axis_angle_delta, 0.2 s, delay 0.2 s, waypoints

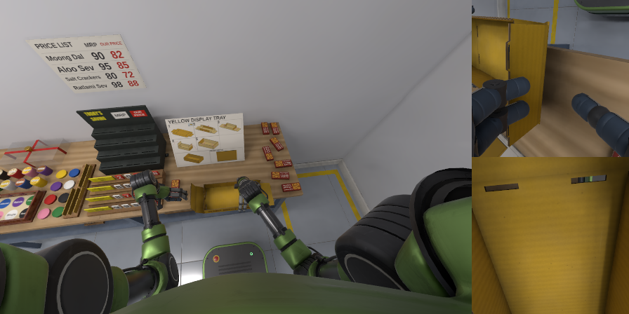R 417 -69 41, 1 14 -99, -100 1 -1, 126, tips 0 -87 138, 12 86 139, -12 86 139. L 416 228 93, -5 -67 -74, 0 74 -67, 36, tips 0 28 146, 12 -26 146, -12 -26 146. Base. Camera 100 -8 945, 52 -6 -85, -12 -99 0

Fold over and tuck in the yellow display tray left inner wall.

right position: -0.1 0.0 -0.3; rotation: 0.15 0.96 0.24 0.3; thumb: 0.0 0.4 0.2; index: 0.0 -0.4 0.2; middle: 0.0 -0.1 0.0
left position: 0.6 -3.1 -4.0; rotation: 0.11 0.93 0.34 0.1; gripper: 3.6; thumb: 0.0 -0.1 0.0; index: 0.0 0.0 0.0; middle: 0.0 0.0 0.0
base: -0.1 0.0 0.0
